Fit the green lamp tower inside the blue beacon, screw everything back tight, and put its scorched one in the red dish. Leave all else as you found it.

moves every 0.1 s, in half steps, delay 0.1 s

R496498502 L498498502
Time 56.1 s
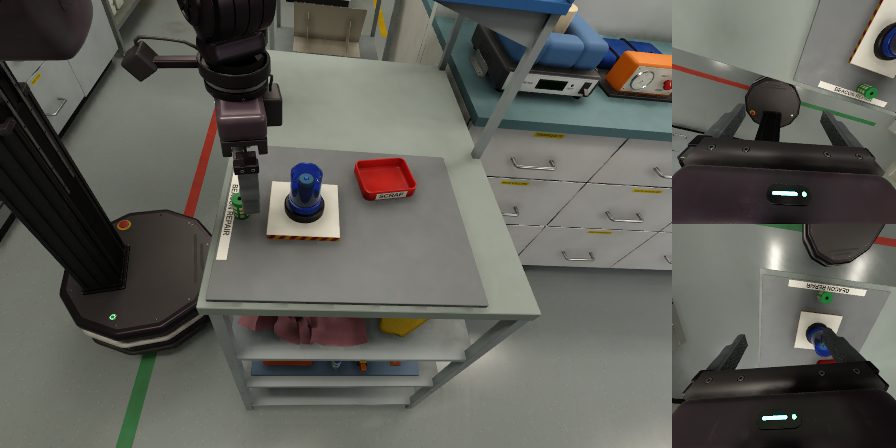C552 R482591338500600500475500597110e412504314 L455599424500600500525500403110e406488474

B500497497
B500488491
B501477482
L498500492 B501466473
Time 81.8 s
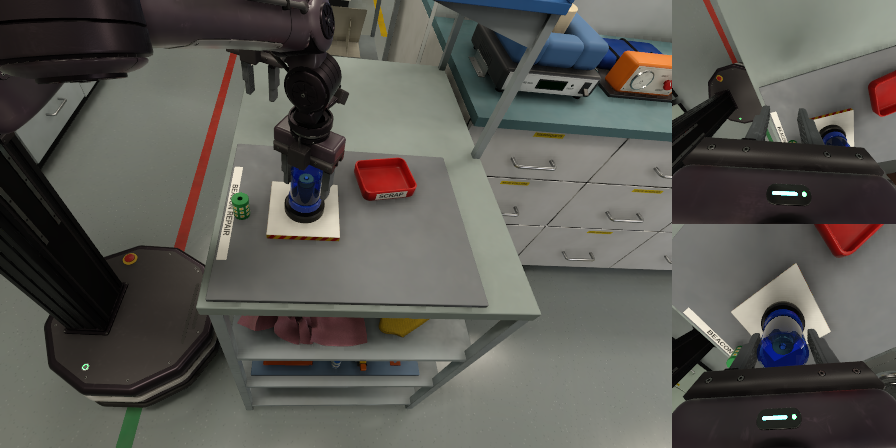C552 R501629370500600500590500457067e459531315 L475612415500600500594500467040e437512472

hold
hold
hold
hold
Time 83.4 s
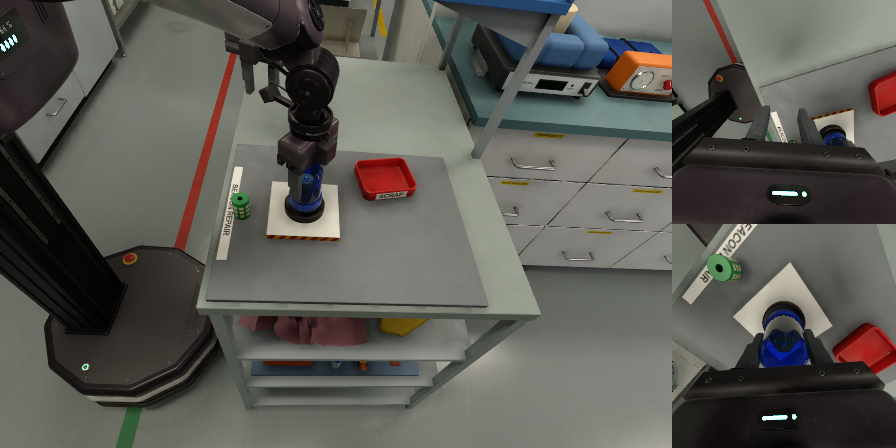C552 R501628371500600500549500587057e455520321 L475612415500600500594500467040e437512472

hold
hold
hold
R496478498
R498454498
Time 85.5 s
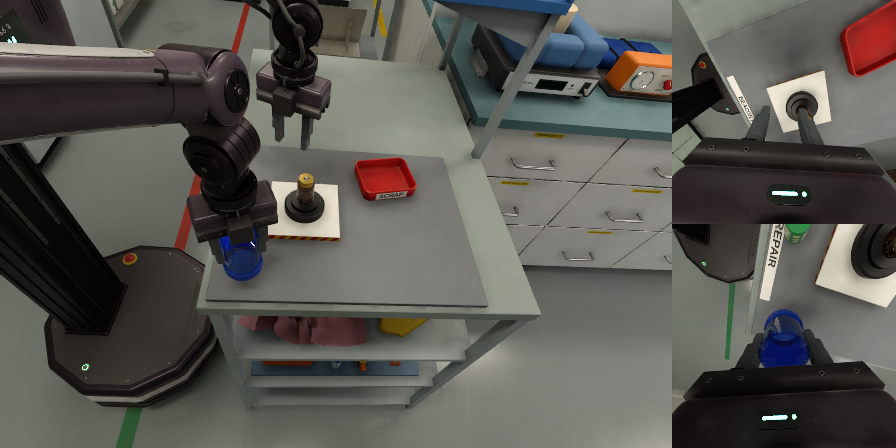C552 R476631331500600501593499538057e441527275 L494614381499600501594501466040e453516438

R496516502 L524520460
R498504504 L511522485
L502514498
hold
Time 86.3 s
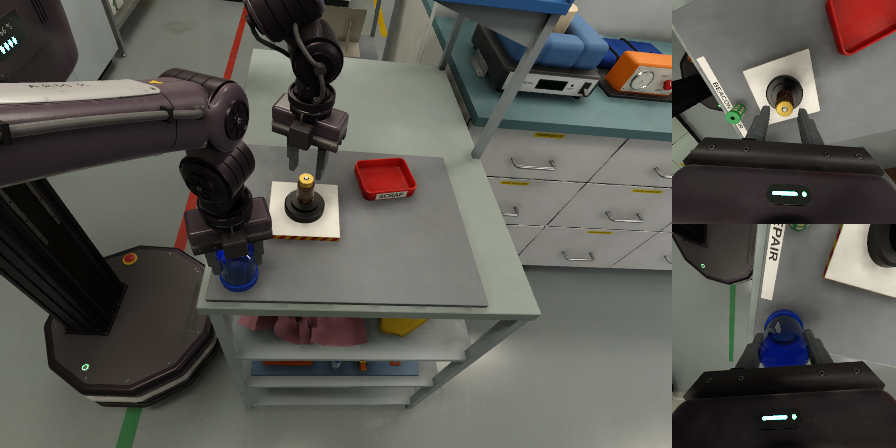C552 R475635330500600500593500535057e442531274 L500619371500600500594500466040e455522426

R498498504
R498498506
hold
hold
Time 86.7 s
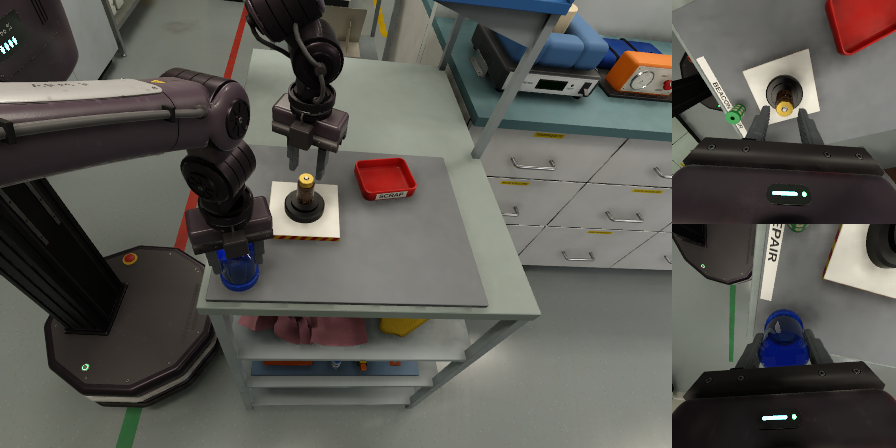C552 R476636331500600500594500535057e442531274 L501619371500600500594500466040e455522426

hold
R498504500 L498514500
R500510500 L498528498
R500512500 L496530500
R498510502 L498522502
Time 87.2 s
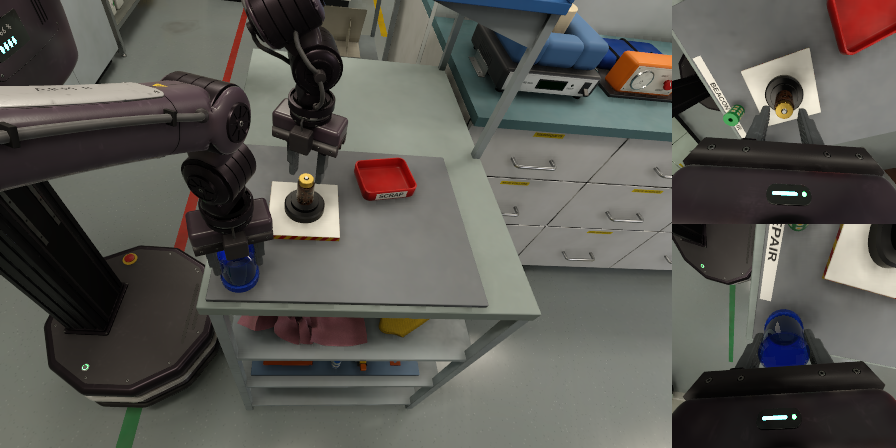C552 R476637330500600500594500535057e443532274 L501622371500600500594500466040e456524425

R496506502 L496510502
L496502502
R496500502502500500500
R496500502500500500519 L498498502500500500473
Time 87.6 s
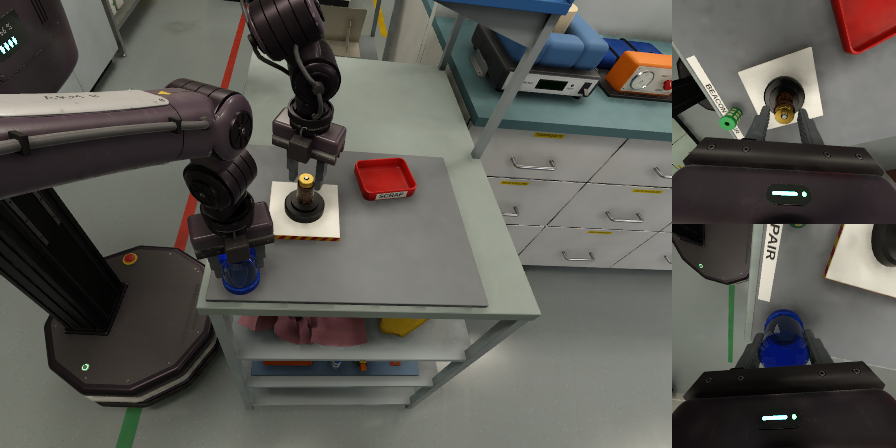C552 R476638330500600500594500535057e443533275 L500625371500600500594500466040e456526425

hold
hold
hold
hold
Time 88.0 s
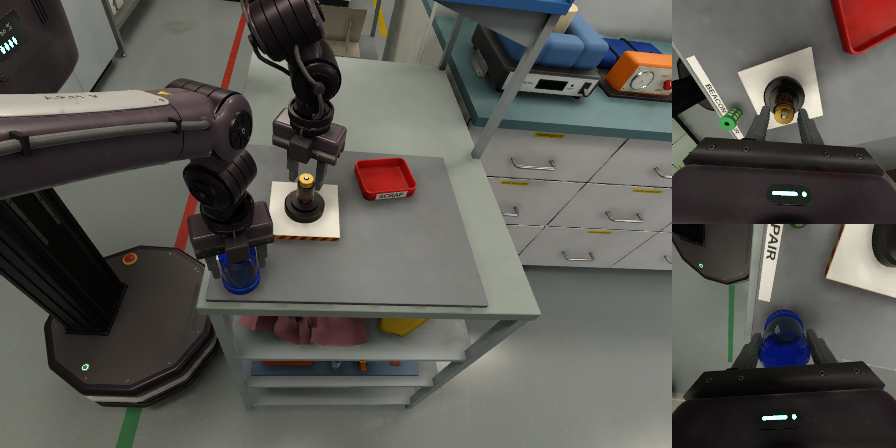C552 R476638330500600500593500535071e443533275 L501625371500600500594500466040e456526425

hold
hold
hold
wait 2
R498476502 L498498502498470500500
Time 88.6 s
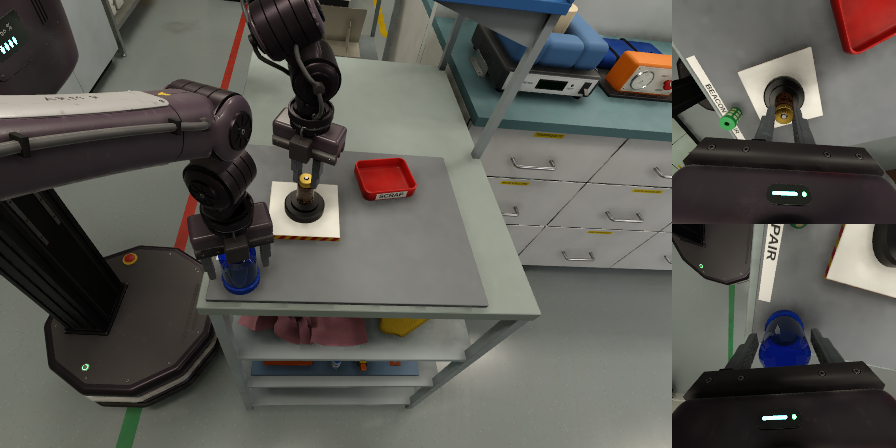C552 R476639330500600500594500535076e443533274 L501625370500600500594500466024e456526425

R498452502502502500500 L498498502500436498500
R500430502502508496500 L496498502500410498500
R500420500505520490500 L496498502500398500500
R502440500515548479500 L496498502500392500500
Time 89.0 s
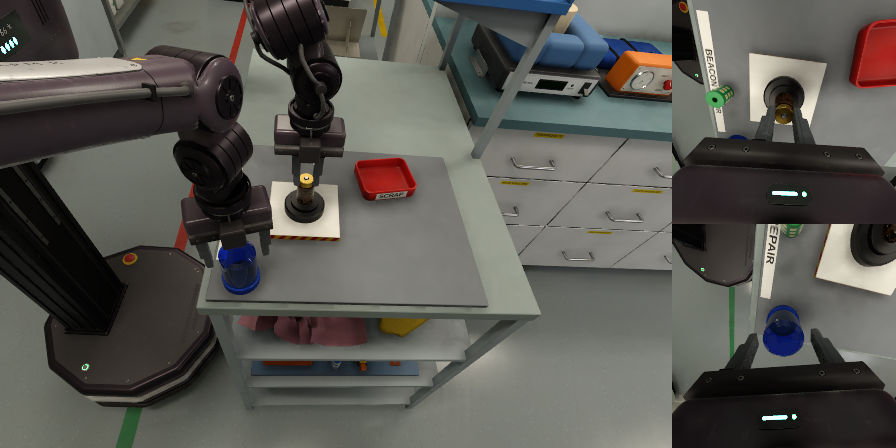C552 R476627331503600502595497531076e440529272 L501625370500600500598500518024e457529427

R506466500526574470500e440518442 L496498502500390498500e506524504
R508480501536584468500e432534438 L496498502500392498500e502512500
R508484501542584469500e426546441 L496498502500392500500e500502496
R508484501551582475500e418554445 L496498502500392500500e500502494
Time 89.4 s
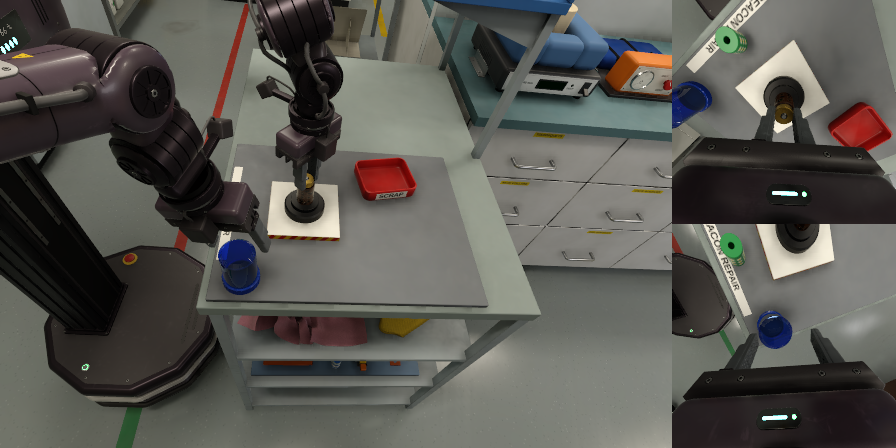C552 R478620330529595515593475474076e426532260 L501625371500600500553500585024e459533429

R508482501555578477500 L496498502500392500500e501506492
R508484499555568481500 L496498502500392500500e500500494
R506486500553558485476 L496498502500390500500e500500494
R502488500543542489500 L496498502500392500500e501506492
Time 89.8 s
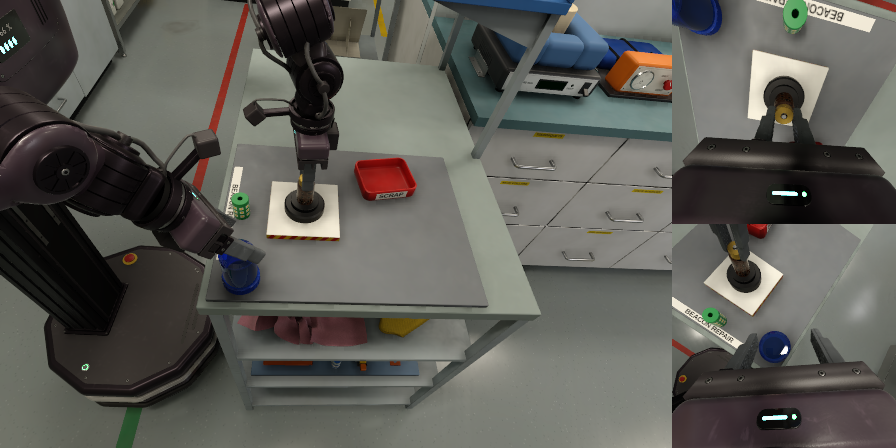C552 R480616330556579527559486420076e406544249 L501625371500600500473500596024e459533429

R500490500530526492500 L496498502500392500500e499500492
R500496502514512497500 L496498502500390500500e501506492
L496498502500390500500e502506494
R498498502500500500500 L496498502500392500500e499500492
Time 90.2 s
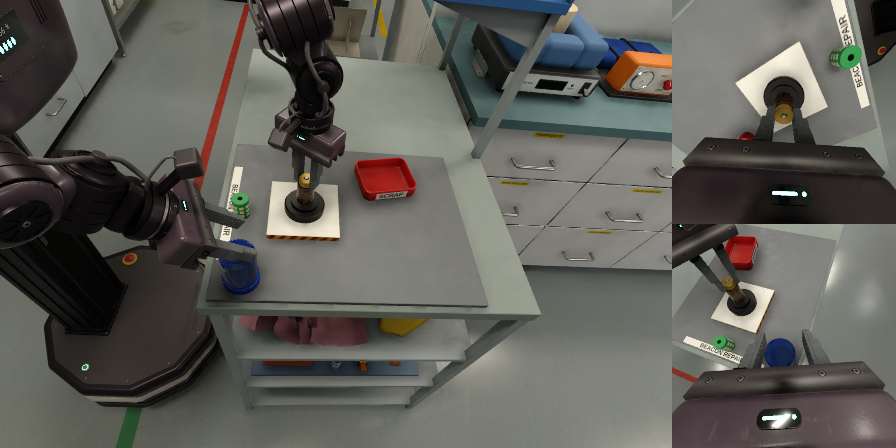C552 R481615330564571530543500410052e395550246 L501625371500600500410500545024e459534429

L496498502500392500500e499500492
L496498502500390500500e502506494
L496498502500390500500e501504492
L496498502500392500500e501506492
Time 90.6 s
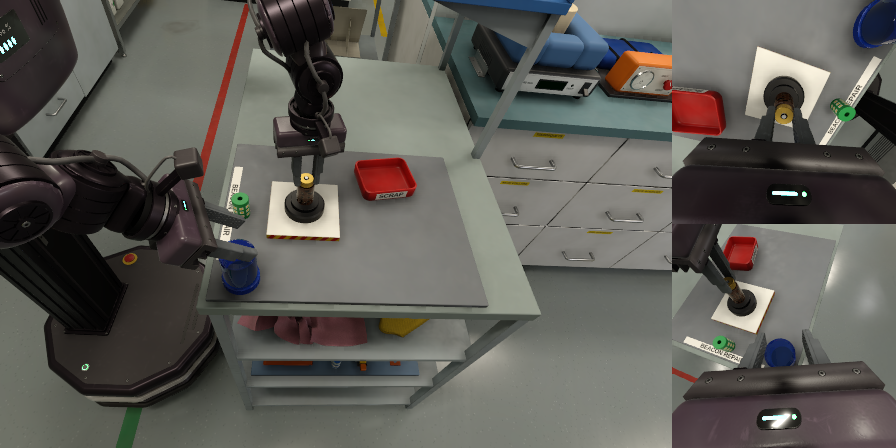C552 R481615329564571530543500410052e395550246 L501625371500600500407500464024e459534429

L496498502500392500500e501506492
R498498502 L498498502500392500500e499498490
L498498502500394500500
L498498502500406500500e504518496
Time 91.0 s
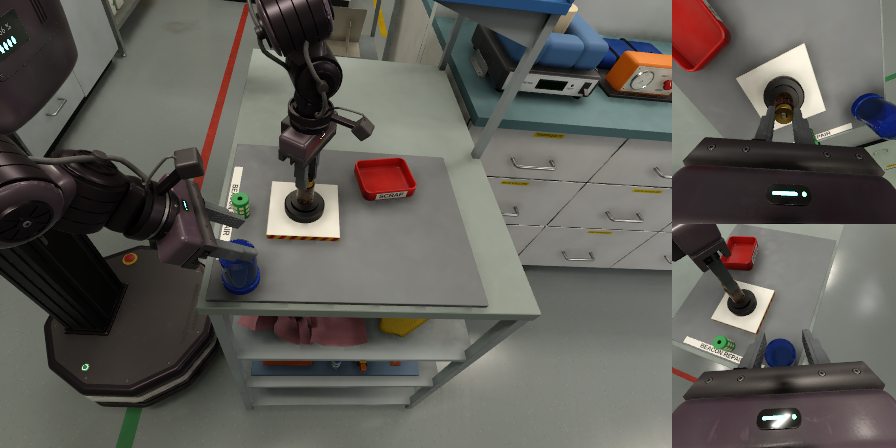C552 R481615329564571530543500410052e395550246 L501625371500600500463500407024e459533429

L498498502500424500500
L498498502500456500500
L498500502500484500500
hold
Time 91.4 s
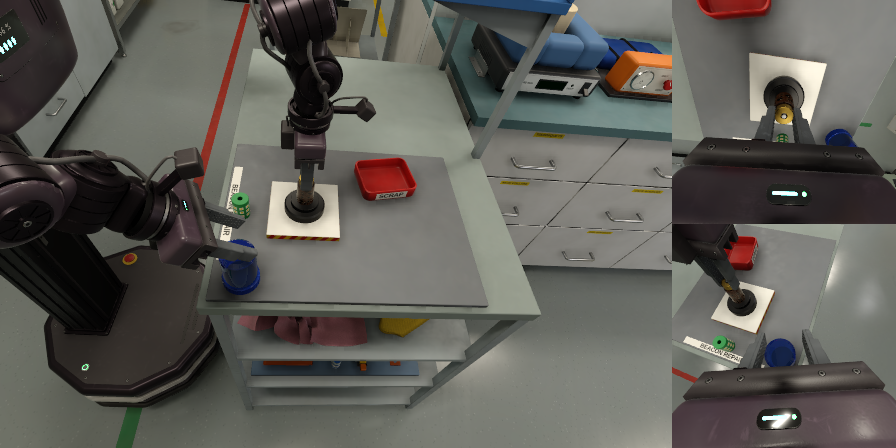C552 R481615329564571530543500410052e395550246 L501625371500600500509500400024e459537430

hold
L498500502500502500511
hold
hold
hold
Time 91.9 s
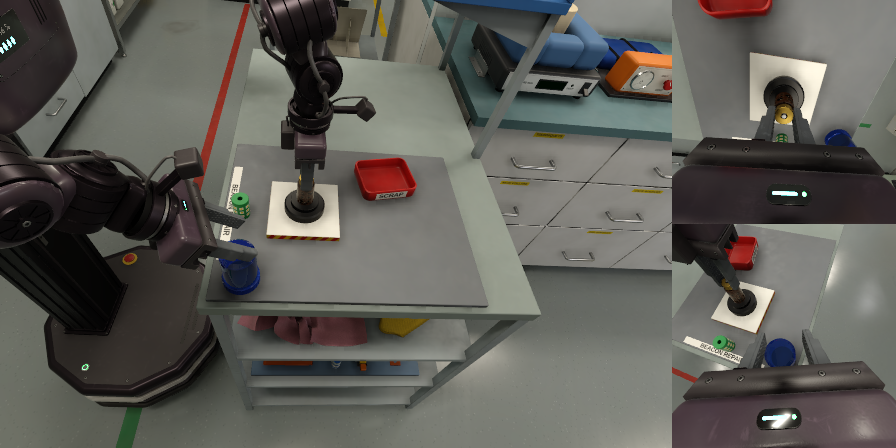C552 R481615329564571530543500410052e395550246 L501625371500600500509500400030e459537430

L496498502500504500500
L496498502500526500500
L496498502500554500500
L496498502500582500500e495480488
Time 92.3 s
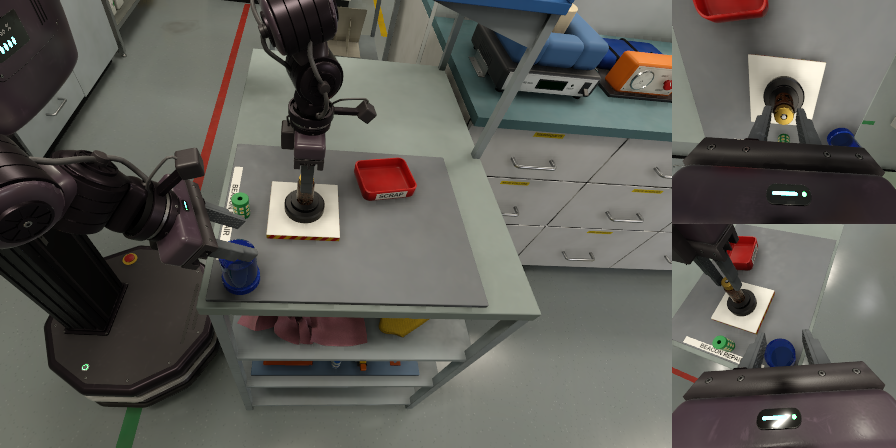C552 R481615329564571530543500410052e395550246 L501625371500600500500500400035e459536429

L498498502500600500500
L498498502500606500500e491472485
L496498502500608500500
L498496502500608500500
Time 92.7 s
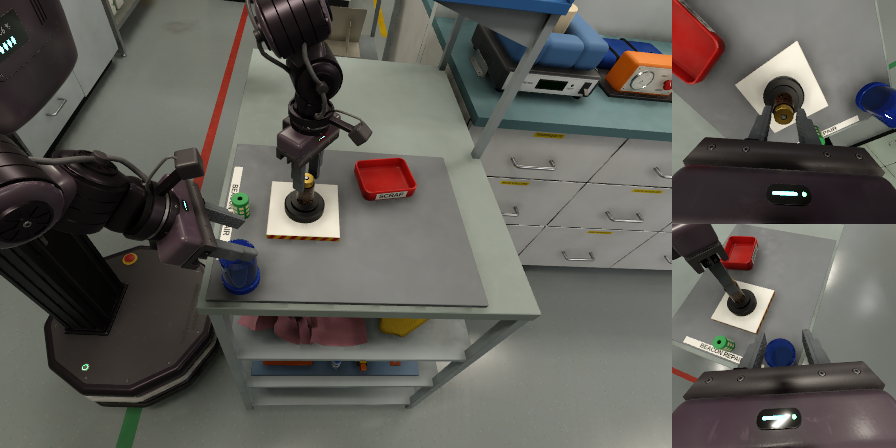C552 R481615329564571530543500410052e395550246 L501625370500600500435500424035e458531428

L498498502500608500500e489472481
L498498502500608500500
L498498502500610500500
L498500504498608500500e495490490
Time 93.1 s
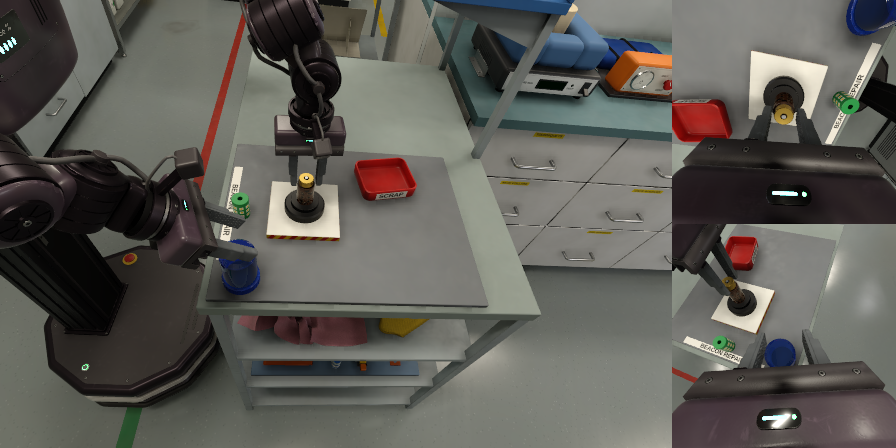C552 R481615330564571530543500410052e395550246 L501625370500600500400500497035e455524424

L496500504498608500500e500500496
L498498504500608500500e502504496
L498498502500608498500e502506496
L498498500500608498500e502504496
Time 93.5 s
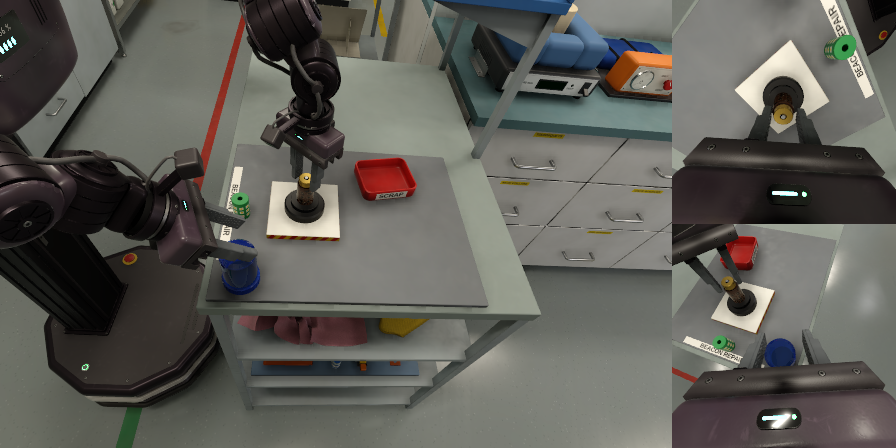C552 R481615330564571530543500410052e395550246 L501625371499600500431499572035e455522424

L498498502500608500500e502506496
L498498502500608500500e500502494
L496500502500610500500e500502494
L496498502500610500500e500502496
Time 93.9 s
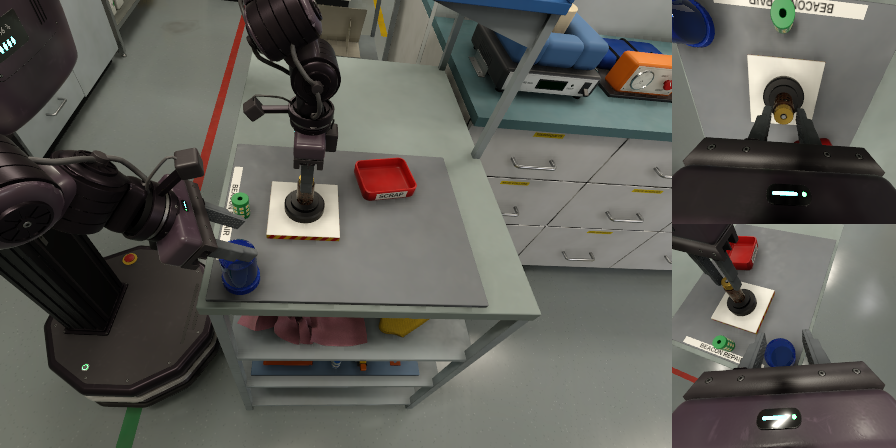C552 R481615329564571530543500410052e395550246 L501625371500600500507500600035e455522424

L498498502500608500500e502506498
L498498502500608500500e502504496
L498498502500610500500e502504498
L498498502500610500500e500502496
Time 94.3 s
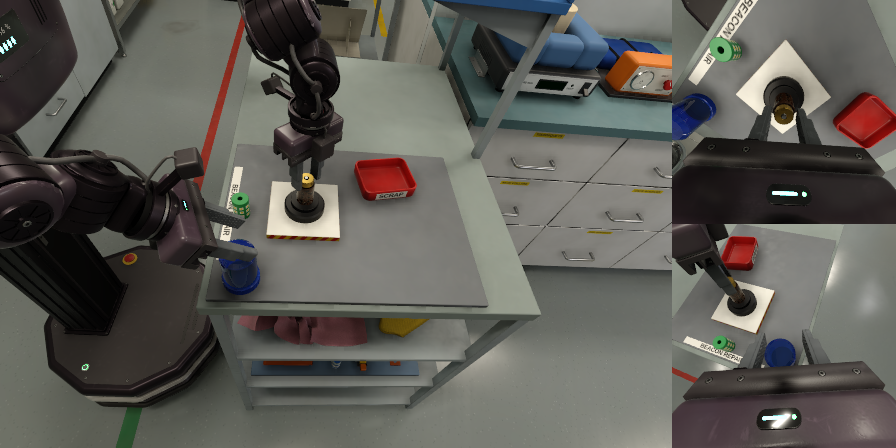C552 R481615329564571530543500410052e395550246 L501625371500600500578500562035e455522424

L498500502498608500500e498498494
L496498502500608500500e500502494
L496498502500604500500e502506496
L498500502500590500500
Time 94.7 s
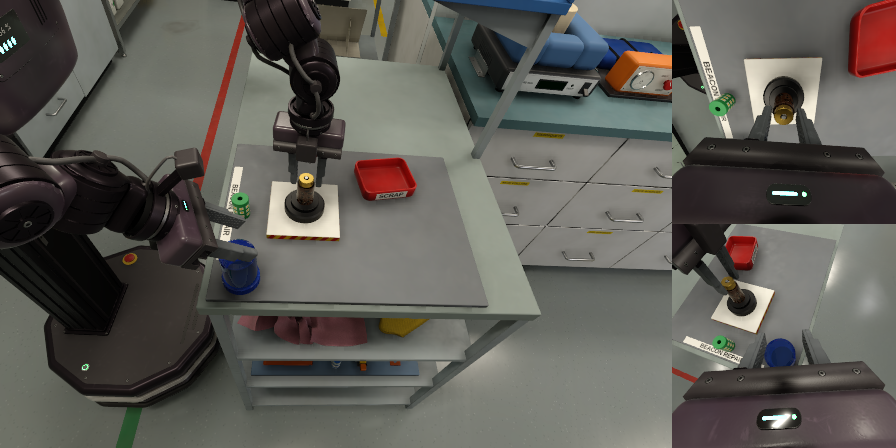C552 R481615329564571530543500410052e395550246 L501625371500600500599500483035e454522424

L498498502500570500500
L496498500500538500500
hold
hold
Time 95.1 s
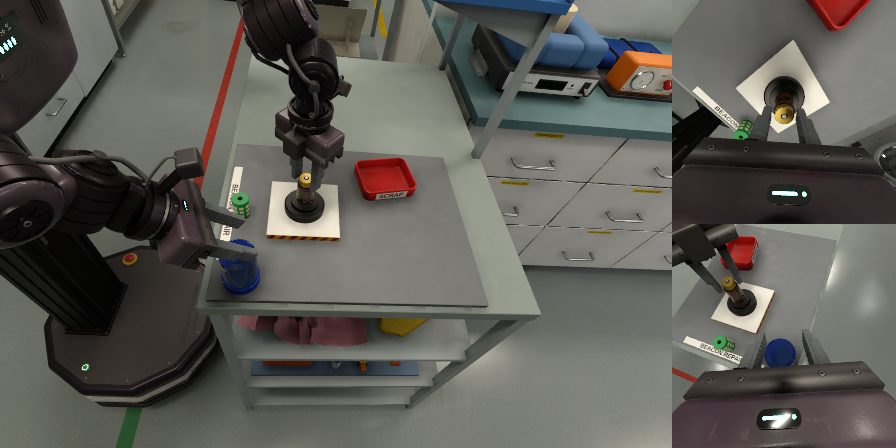C552 R481615329564571530543500410052e395550246 L500625370500600500577500436035e453520422

L498498504500500500478
hold
L498498502
hold
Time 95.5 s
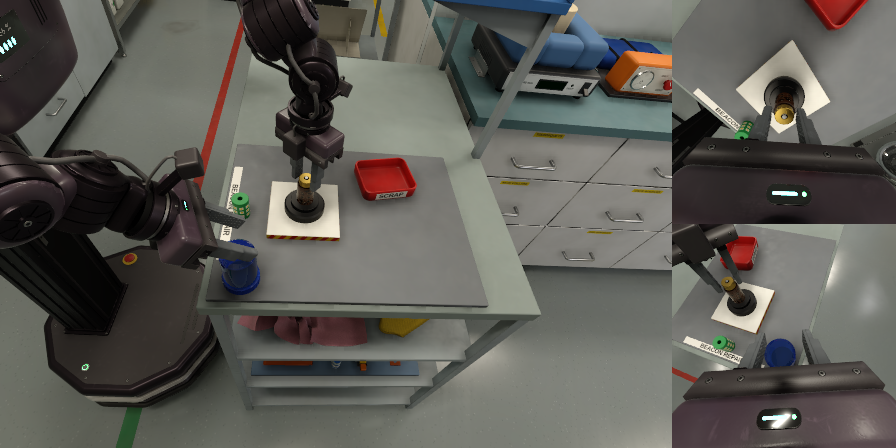C552 R481615330564571530543500410052e395550246 L501625371500600500577500436035e453520422

hold
hold
L496498502500496500500
L498498502500472500500
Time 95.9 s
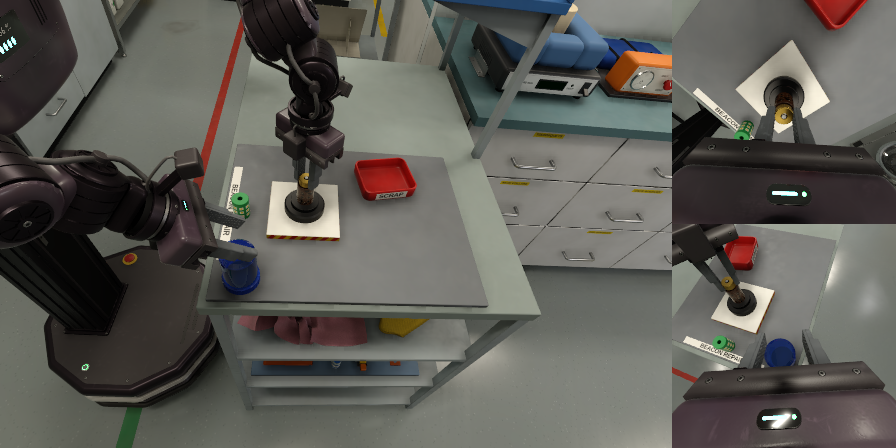C552 R481615329564571530543500410052e395550246 L501625371500600500577500436024e453520422

L498498502500444500500
L498498502500418500500
L498498502500400500500
L496498502500394500500
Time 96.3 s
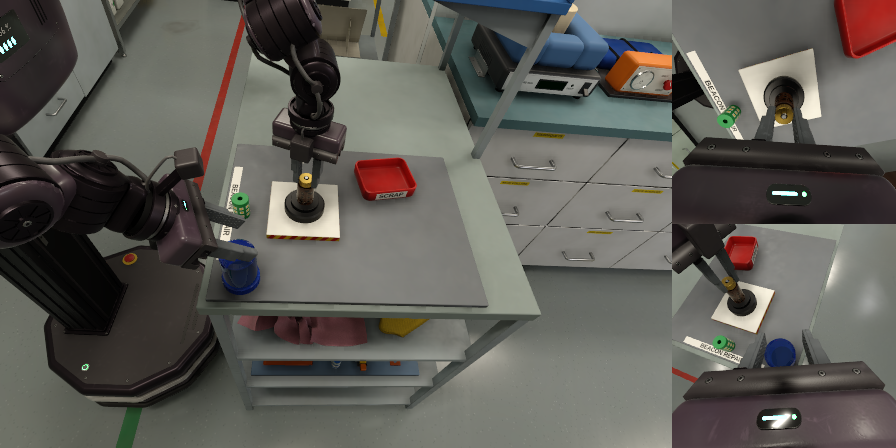C552 R481615329564571530543500410052e395550246 L501625371500600500598500480024e455523424

L496498502498392498500
L496498502500392498500
L496498502500392500500
L496498502500392500500
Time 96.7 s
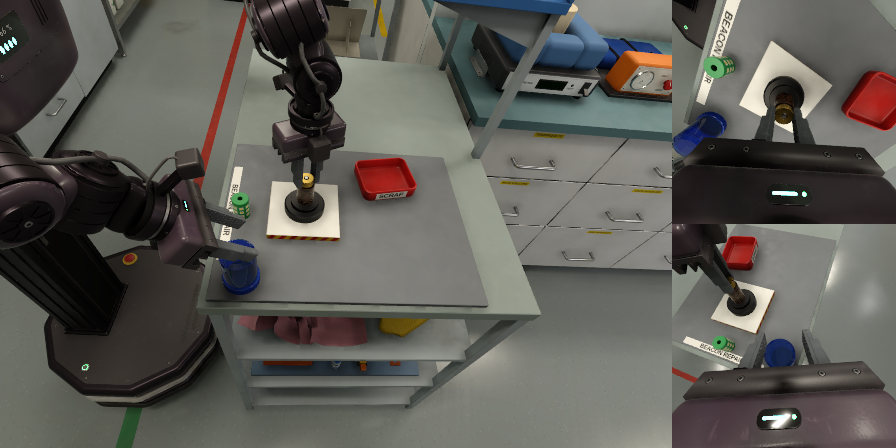C552 R481615329564571530543500410052e395550246 L501625371500600500581500559024e458529427

L496498502500392500500e504518500
L496498502500392500500e501506492
L496498502500392500500e500500494
L496498502500390500500e500502494
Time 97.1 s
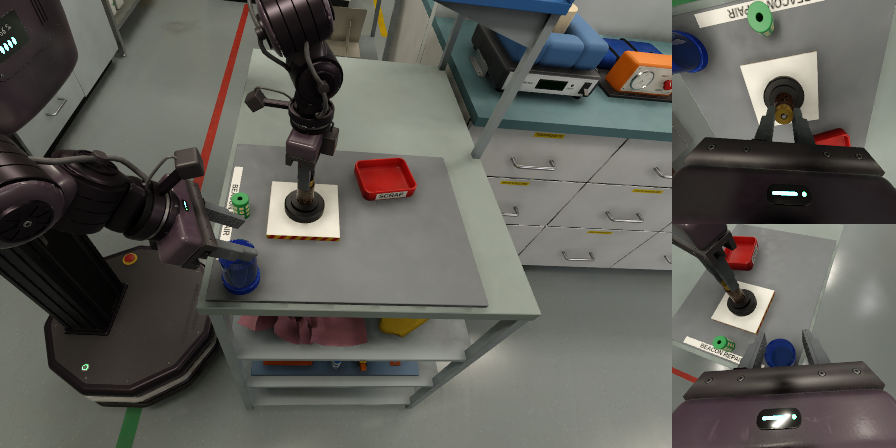C552 R481615329564571530543500410052e395550246 L501625371500600500511500599024e459533429

L496498502500390500500e500502494
L496498502500392500500e500502496
L496498502500392500500e500500494
L496498502500392500500e502506494
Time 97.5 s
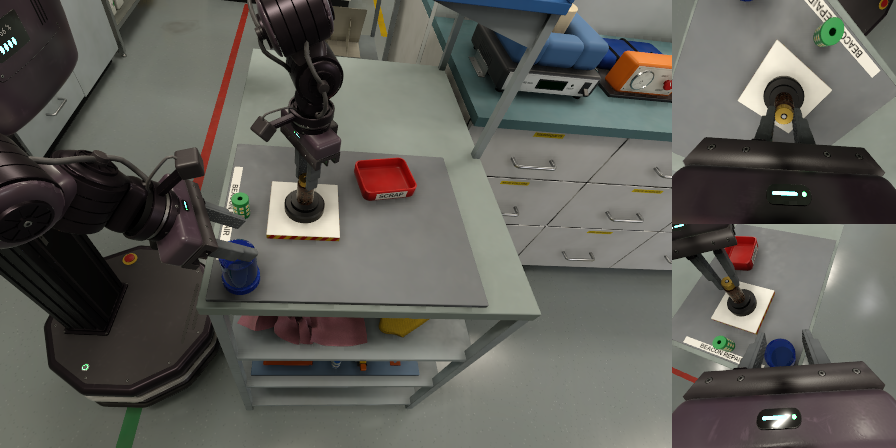C552 R481615329564571530543500410052e395550246 L501625371500600500434500575024e459533429

L496498502500392500500e502508496
L496498502500390500500e500502494
L496498502500390500500e499500492
L496498502500392500500e500500494
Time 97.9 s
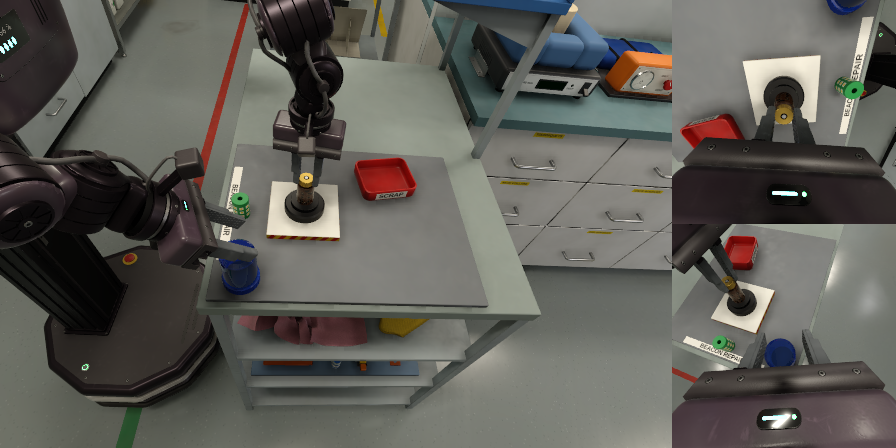C552 R481615329564571530543500410052e395550246 L501625371500600500400500501024e459533429

L496498502500392500500e500500494
L496498502500390500500e499500492
L496498502500390500500e502506494
L496498502500390500500e502508496
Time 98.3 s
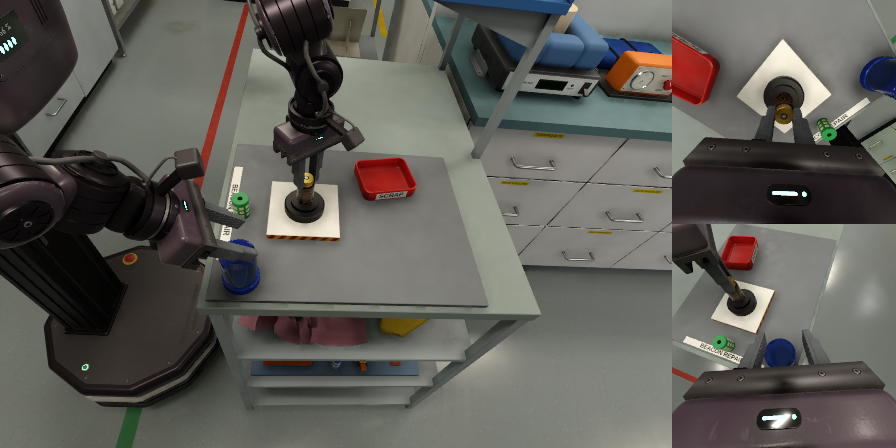C552 R481615329564571530543500410052e395550246 L501625371500600500432500427024e459533429

L496498502500394500500
L498498502500412500500e504518498
L498498502500432500500
L498498502500460500500
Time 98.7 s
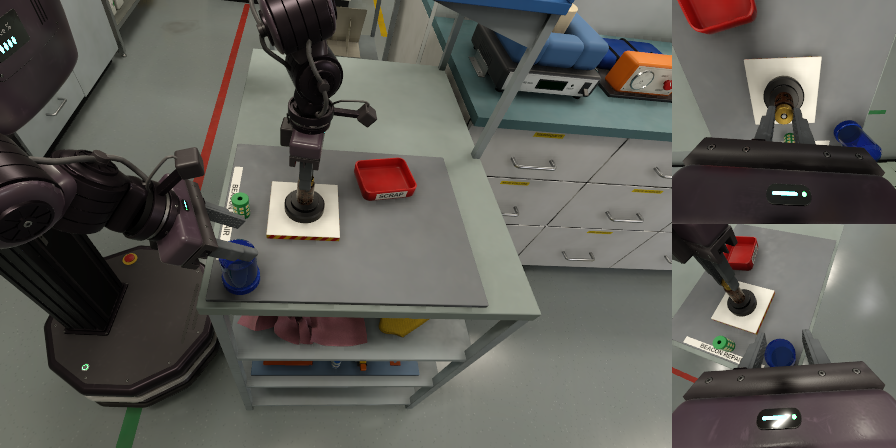C552 R481615330564571530543500410052e395550246 L501625371500600500498500400024e459535430

hold
hold
L496498502500500500511
hold
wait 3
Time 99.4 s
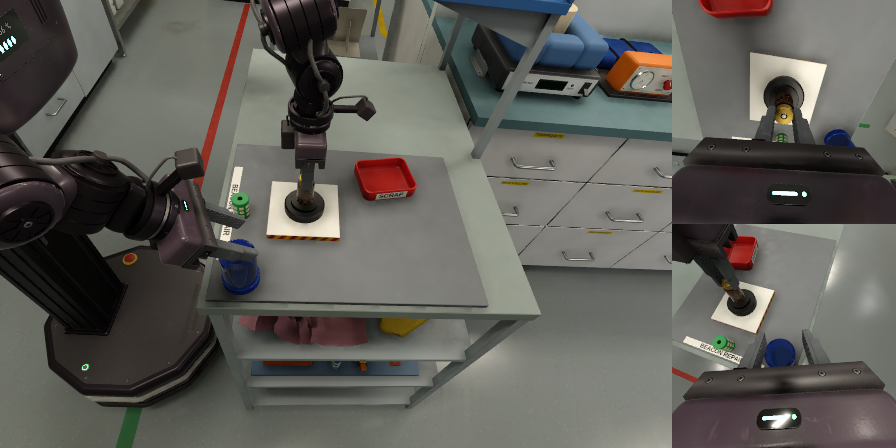C552 R481615329564571530543500410052e395550246 L501625371500600500510500400024e459537430

hold
hold
hold
L498498502500506500500
L498500502500528500500
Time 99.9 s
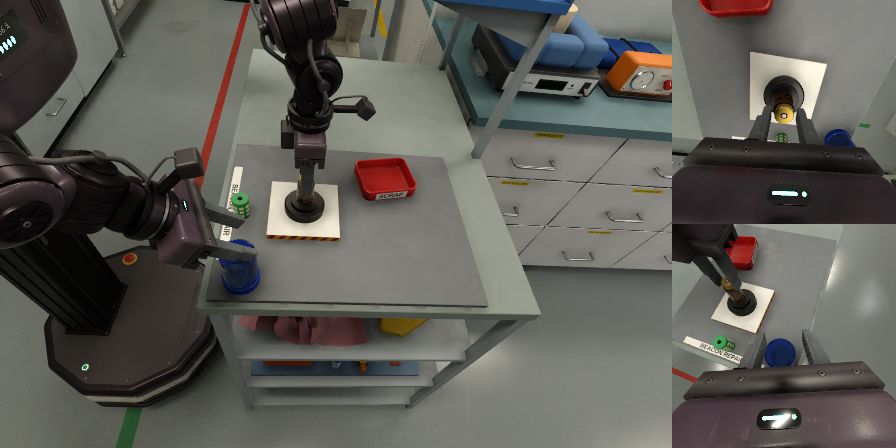C552 R481615329564571530543500410052e395550246 L500625371500600500510500400035e459537430

L498500502500554500500
L498498502500580500500e493476488
L498498502500600500500
L496498502500608500500
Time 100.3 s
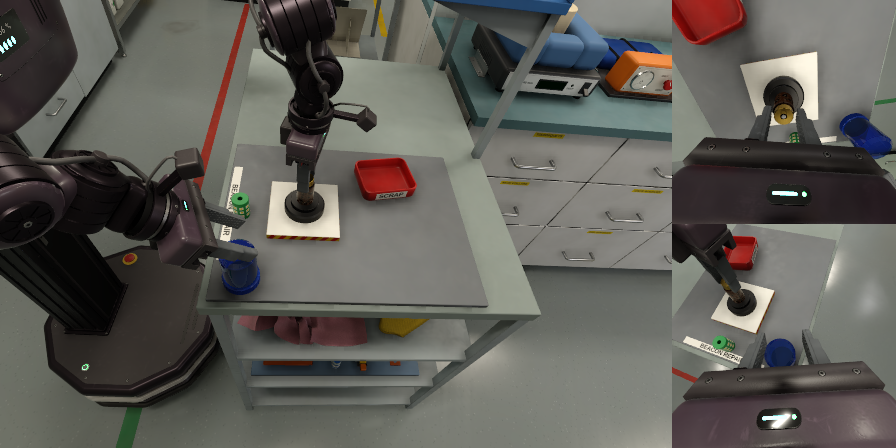C552 R481615329564571530543500410052e395550246 L501625370500600500471500404035e459534429

L496498502500608500500
L498498504500608500500e491474481
L498498504500608500500
L498498502500608500500
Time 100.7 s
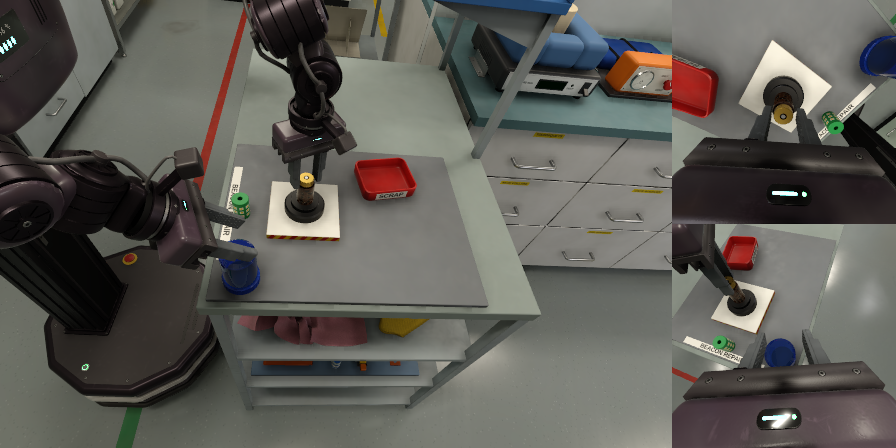C552 R481615330564571530543500410052e395550246 L501625371499600500410500457035e457528426

L498498502498608500500
L498498502498610500500
L498498502500610498500e495492490
L496498502500608498500e502506498
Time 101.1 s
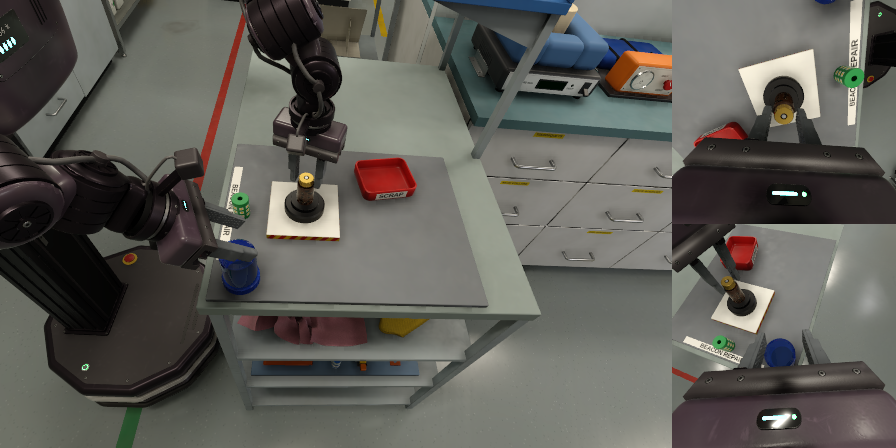C552 R481615329564571530543500410052e395550246 L501625371499600500408499538035e455522423

L496500502500608500500e502506498
L498500502500608500500e502506496
L498498502500608500500e502504494
L498498502500608500500e500500494
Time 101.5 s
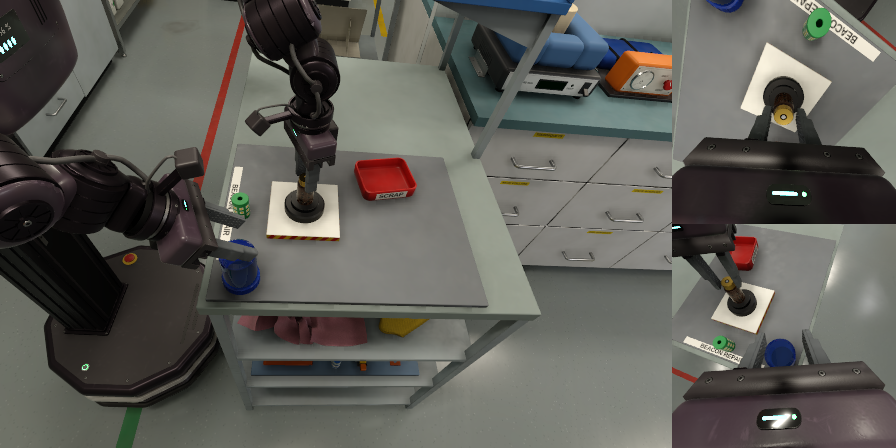C552 R481615330564571530543500410052e395550246 L500625371500600500466500594035e455522424

L498498502500608500500e500502494
L498498502500610500500e500504498
L498498502500610500500e500504498
L498498502500608500500e502506498
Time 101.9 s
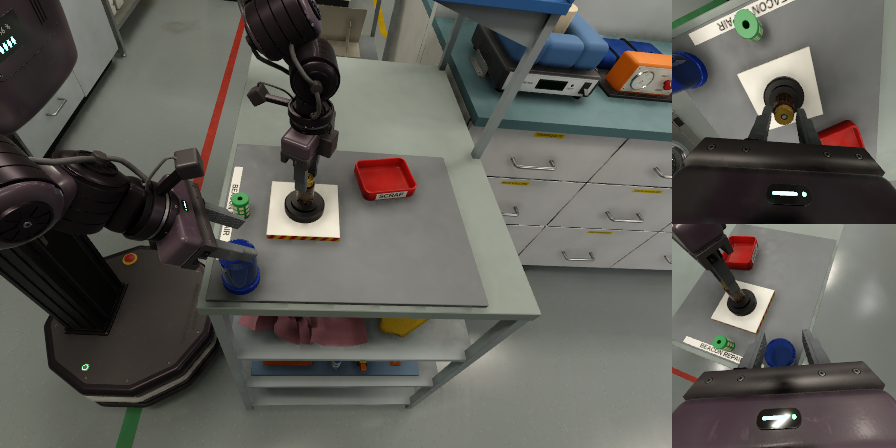C552 R481615329564571530543500410052e395550246 L501625371500600500547500588035e455522423

L498498502500608500500e500502496
L498498502498608500500e500498496
L496498502500608500500e500500496
L496500502500608500500e502506496
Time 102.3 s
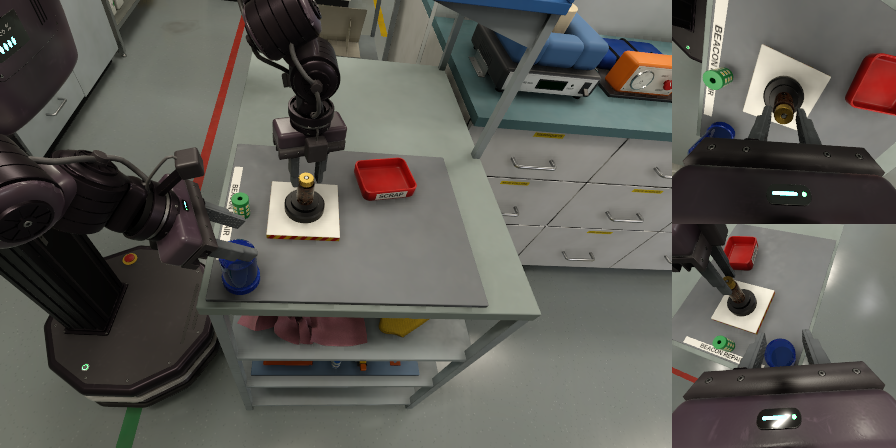C552 R481615329564571530543500410052e395550246 L501625371500600500597500525035e454522423

L496500502500606500500e502506496
L498498502500590500500
L498498502500568500500e497496490
L496498502500538500500
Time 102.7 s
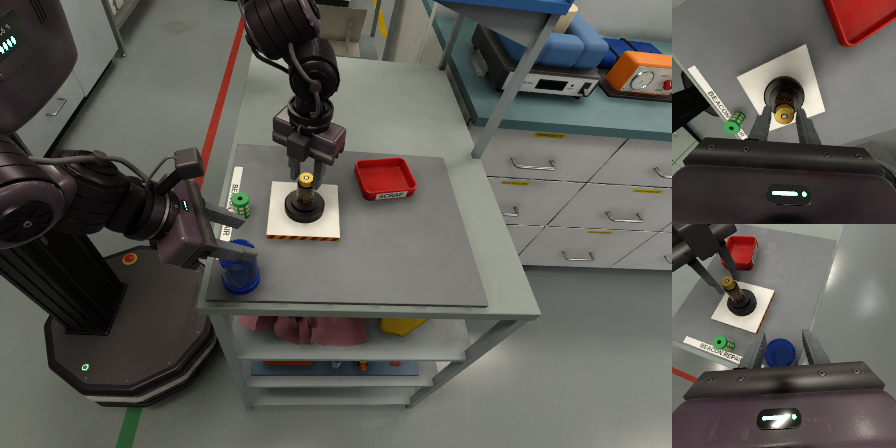C552 R481615329564571530543500410052e395550246 L501625371500600500587500450035e454521423

hold
L498500502500502500500
L498500502500500500478
hold
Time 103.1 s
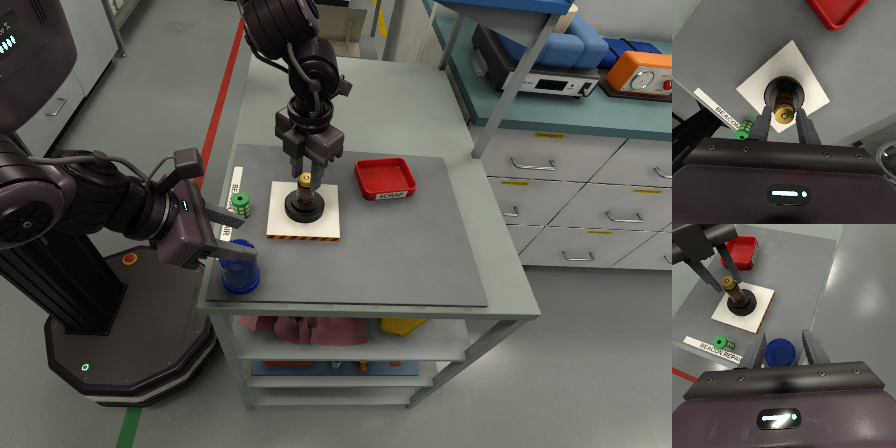C552 R481615329564571530543500410052e395550246 L501625371500600500577500436035e454521423

hold
hold
hold
hold
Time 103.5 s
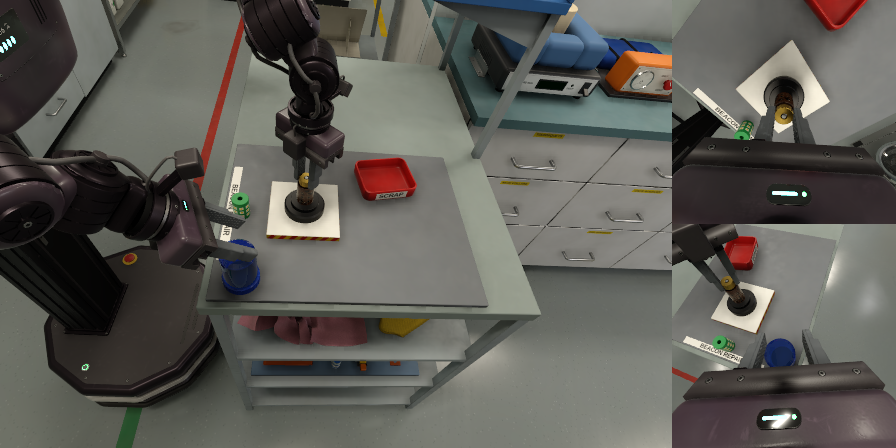C552 R481615329564571530543500410052e395550246 L501625371500600500577500436024e454521423

L498498502498496500500
L498498502498472500500
L498498502500444500500
L498498502500420500500
L498498502500402500500
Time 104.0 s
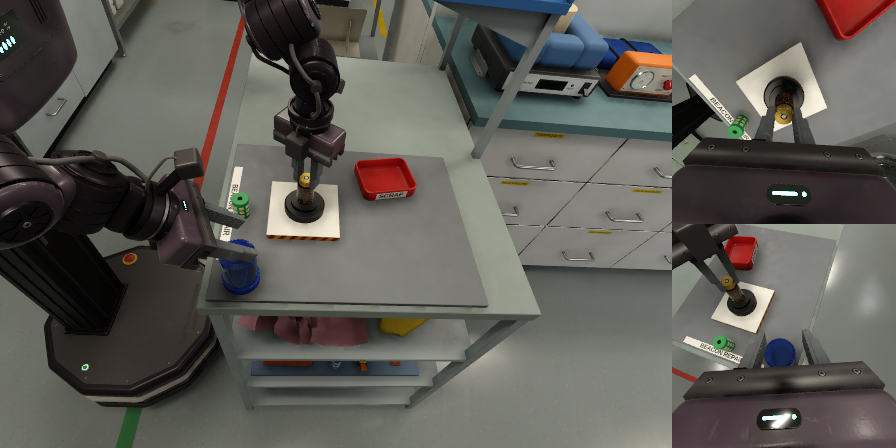C552 R481615329564571530543500410052e395550246 L501625371500600500589500454024e455522424

L498498502500392500500
L496498502500390500500
L496498502500392498500
L496498502500392500500
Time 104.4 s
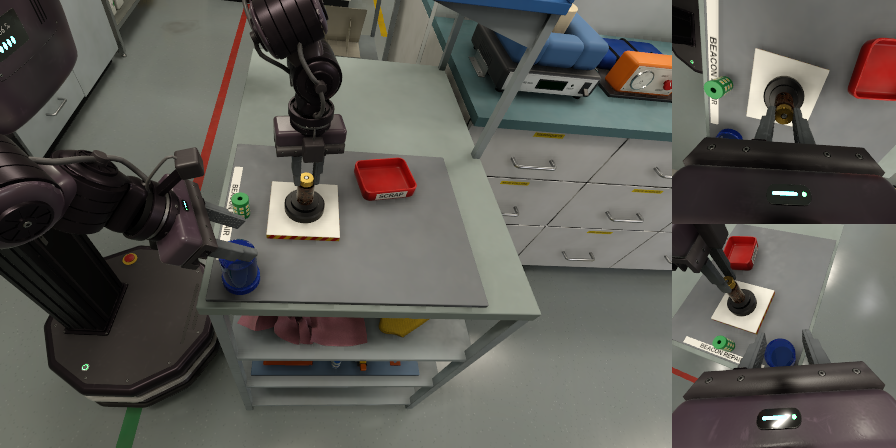C552 R481615329564571530543500410052e395550246 L501625371500600500595500532024e457529427

L496498502500392500500e506526502
L496498502500392498500e502510498
L496498502500392500500e500502494
L496498502500392500500e500502494
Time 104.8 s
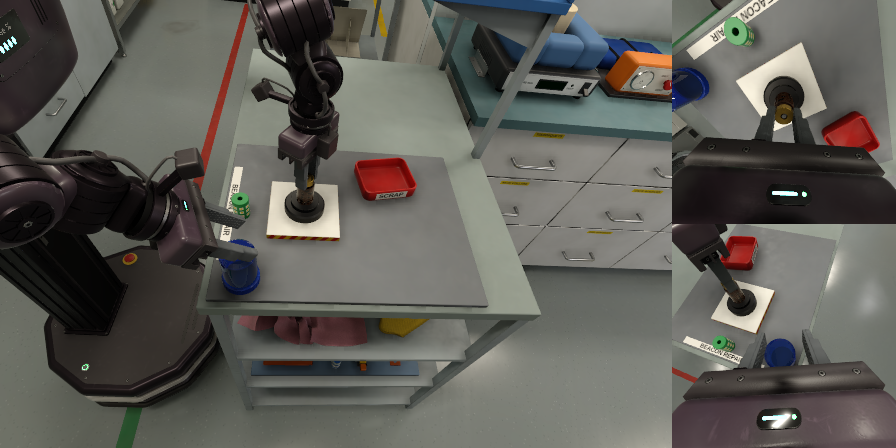C552 R481615329564571530543500410052e395550246 L501625371500600500541500591024e459533429

L496498502500390500500e500502494
L496498502500390500500e499500492
L496498502500392500500e499498492
L496498502500392500500e502506494
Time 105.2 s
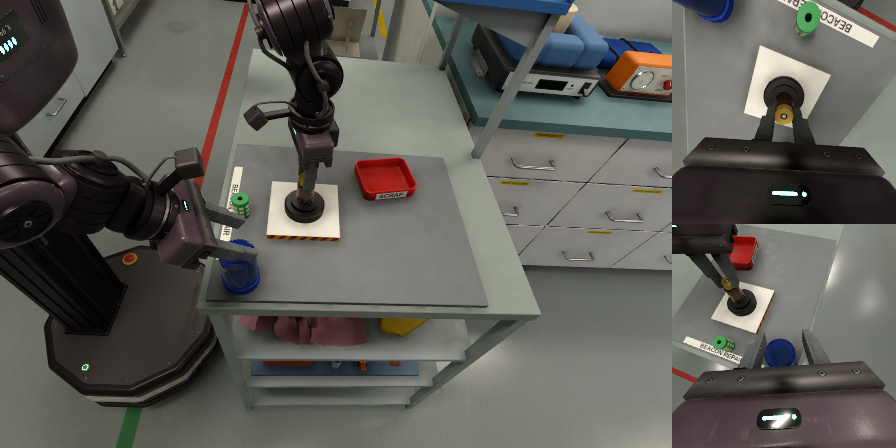C552 R481615329564571530543500410052e395550246 L501625371500600500460500591024e459533429

L496498502500392500500e500502496
L496498502500390500500e500500494
L496498502500390500500e501506492
L496498502500392500500e500502496
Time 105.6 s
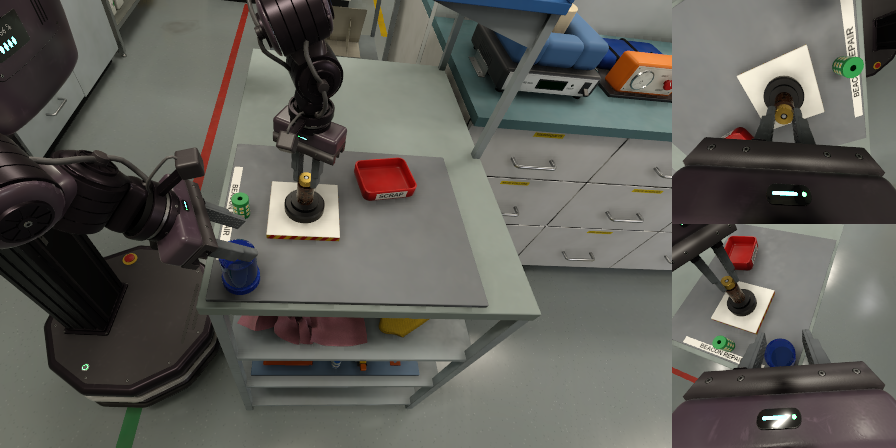C552 R481615330564571530543500410052e395550246 L501625371500600500405500532024e459533429

L496498502500392500500e499500492
L496498502500392500500e502506494
L496498502500390500500e501506492
L496498502500390500500e499500492
